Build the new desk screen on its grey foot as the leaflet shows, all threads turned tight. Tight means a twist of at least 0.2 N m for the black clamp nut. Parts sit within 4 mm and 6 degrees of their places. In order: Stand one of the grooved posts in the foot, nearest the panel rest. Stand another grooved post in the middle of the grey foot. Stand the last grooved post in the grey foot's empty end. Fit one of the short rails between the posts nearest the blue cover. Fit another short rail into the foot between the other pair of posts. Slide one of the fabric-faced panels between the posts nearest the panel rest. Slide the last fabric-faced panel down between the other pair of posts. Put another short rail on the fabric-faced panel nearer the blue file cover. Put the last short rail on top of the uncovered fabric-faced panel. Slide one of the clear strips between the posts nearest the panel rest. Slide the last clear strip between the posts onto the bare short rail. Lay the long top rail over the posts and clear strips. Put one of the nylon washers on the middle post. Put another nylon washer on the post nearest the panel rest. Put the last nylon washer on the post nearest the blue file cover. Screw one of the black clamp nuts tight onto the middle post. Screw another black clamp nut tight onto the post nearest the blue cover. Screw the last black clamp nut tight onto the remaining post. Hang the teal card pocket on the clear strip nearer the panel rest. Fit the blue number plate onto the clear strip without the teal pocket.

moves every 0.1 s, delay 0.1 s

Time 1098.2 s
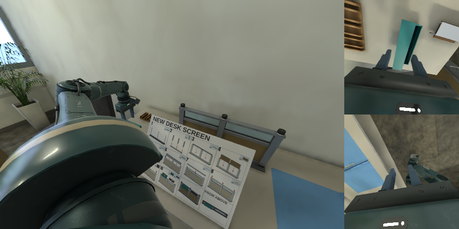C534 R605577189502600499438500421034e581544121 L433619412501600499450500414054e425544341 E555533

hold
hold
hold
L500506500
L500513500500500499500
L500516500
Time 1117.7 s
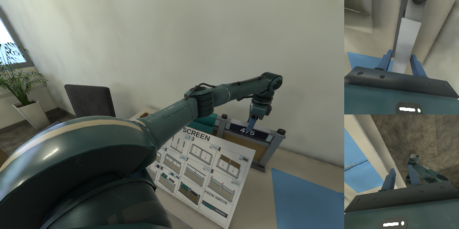C534 R605577189502600499438500421034e581545121 L591595365498600500550501587050e522547339 E555533

hold
L500491500
L500482500
L497472498500501500500
L493468496501503500500
L484470491504507499500e477489519
L476476487506510499500
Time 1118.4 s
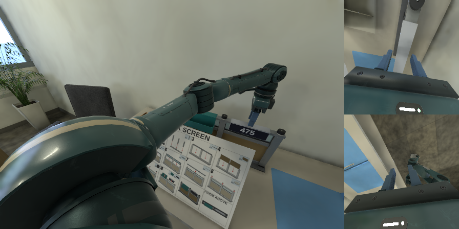C534 R605577189502600499438500421034e581545121 L589583364499600501553500585050e517542342 E555533

L469481483507513499500
L466480479508515498500
L463479477509517498500e456492519
L462480477508517498500e458485515
L465482478507516497500
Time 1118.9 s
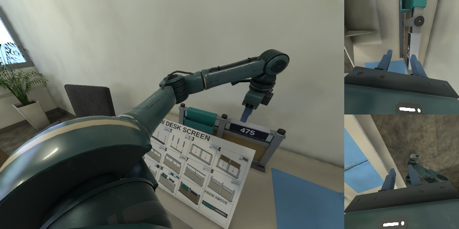C534 R605577189501600499438500421034e581545121 L574573355504599515570487570050e500541351 E555533

L474486483505512498500
L483491489503508499500
L492496494501504500500
L497499498
hold
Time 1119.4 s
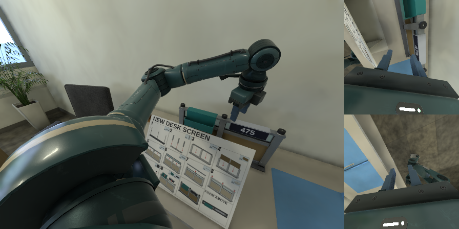C534 R605577189502600499438500421034e581545121 L562567348511597522581479554050e487537355 E555533

L500500500500500500500
hold
hold
hold
hold
hold
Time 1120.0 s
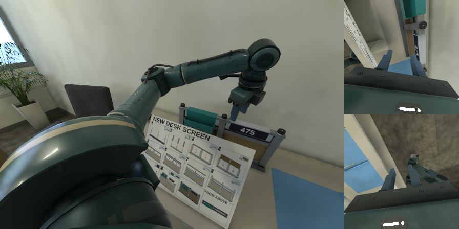C534 R605577189502600499438500421034e581545121 L562567348511597522581479554050e487537355 E555533

hold
hold
hold
hold
hold
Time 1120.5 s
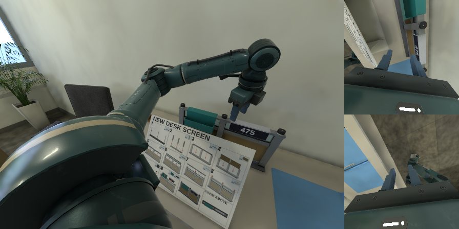C534 R605577189502600499438500421034e581545121 L562567348511597522581479554050e487537355 E555533

done
